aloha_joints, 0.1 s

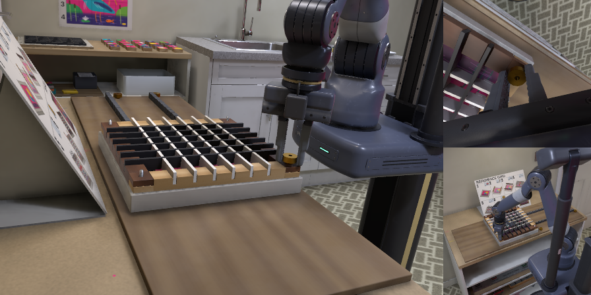R joints -40 33 99 0 48 167, 369 259 79, 0 0 -100, -80 60 0, 25. Torso joints 534. Base. Camera 740 858 329, -35 -87 -34, -94 34 9
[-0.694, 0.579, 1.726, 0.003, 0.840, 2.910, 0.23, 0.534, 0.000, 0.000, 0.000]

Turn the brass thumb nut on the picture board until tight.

[-0.696, 0.578, 1.726, -0.004, 0.841, 2.916, 0.36, 0.534, 0.000, 0.000, 0.000]
